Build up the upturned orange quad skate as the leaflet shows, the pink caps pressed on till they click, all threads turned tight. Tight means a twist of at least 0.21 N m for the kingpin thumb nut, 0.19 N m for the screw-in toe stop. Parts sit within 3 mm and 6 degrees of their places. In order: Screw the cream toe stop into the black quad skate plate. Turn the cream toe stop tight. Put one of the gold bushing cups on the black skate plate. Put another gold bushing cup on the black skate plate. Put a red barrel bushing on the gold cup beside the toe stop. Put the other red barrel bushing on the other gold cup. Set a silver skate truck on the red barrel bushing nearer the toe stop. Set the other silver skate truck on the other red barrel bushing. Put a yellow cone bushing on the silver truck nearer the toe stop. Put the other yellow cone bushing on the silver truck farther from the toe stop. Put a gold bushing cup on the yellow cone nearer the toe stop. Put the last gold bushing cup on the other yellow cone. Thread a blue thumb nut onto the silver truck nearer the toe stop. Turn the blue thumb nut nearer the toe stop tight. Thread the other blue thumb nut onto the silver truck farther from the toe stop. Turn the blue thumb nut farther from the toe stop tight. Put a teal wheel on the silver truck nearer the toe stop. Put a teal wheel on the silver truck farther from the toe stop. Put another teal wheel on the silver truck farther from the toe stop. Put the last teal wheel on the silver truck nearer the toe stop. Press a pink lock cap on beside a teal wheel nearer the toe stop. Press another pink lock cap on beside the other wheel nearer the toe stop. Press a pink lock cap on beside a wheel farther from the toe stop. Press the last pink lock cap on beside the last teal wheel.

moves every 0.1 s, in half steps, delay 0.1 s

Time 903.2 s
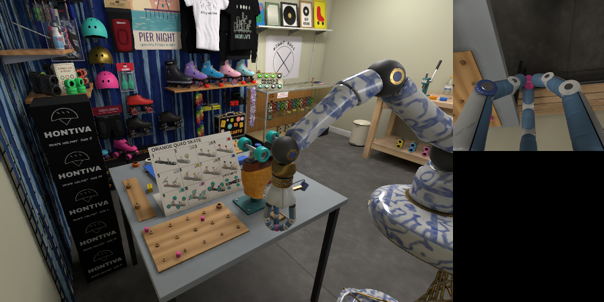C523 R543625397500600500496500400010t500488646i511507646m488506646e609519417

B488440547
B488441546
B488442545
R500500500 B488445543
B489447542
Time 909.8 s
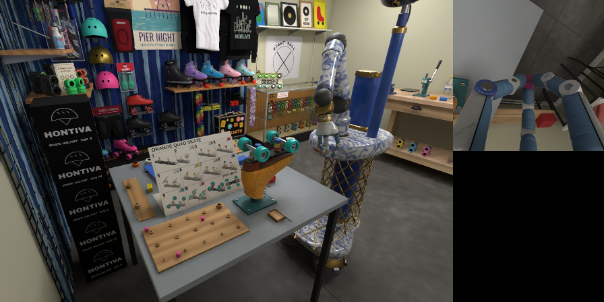C523 R612607491517594471540466415010t500488646i511507646m488506646e632495564

R453458586490562450500
R445462582492562446500
R438466578494562442500
R430472572496560436500
R424478566498558428500
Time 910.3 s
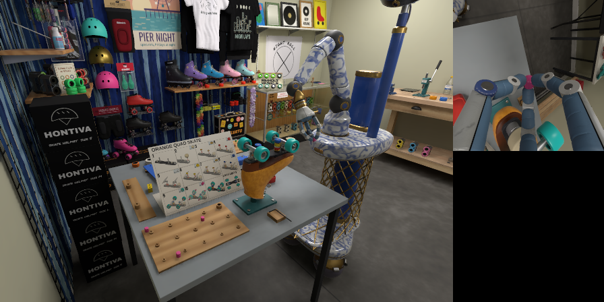C523 R600596514532579447469456416010t500488646i511507646m488506646e633493578

R416484561502556422500
R410490553503552418500
R401498543505546416500
R397506531507540414500
R393512519509534410500
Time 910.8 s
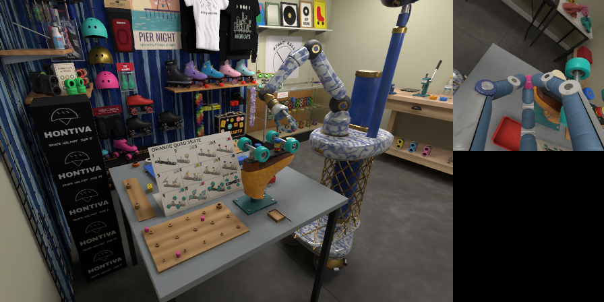C523 R579591530546549426415501448010t500488646i511507646m488506646e609505587

R392518505509528408500
R398526487511522408500
R411530471511516410500
R447524458510510424500
R480516453506504444500e474570491
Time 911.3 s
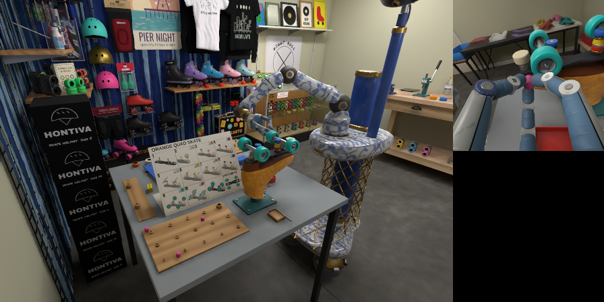C523 R551594530553512416437572471010t500488646i511507646m488506646e583538589

R497508468503502470500
R500504490500502490500
hold
hold
hold
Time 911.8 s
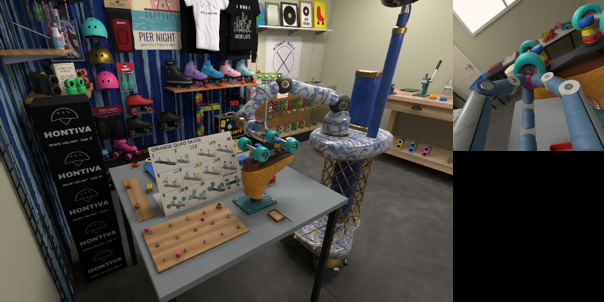C523 R548596524553500415458587474010t500488646i511507646m488506646e579548588

hold
R500494494504500502500
R502492486506498504500t499511494i484490489
R506494486504498504500
R508500488
R508502492
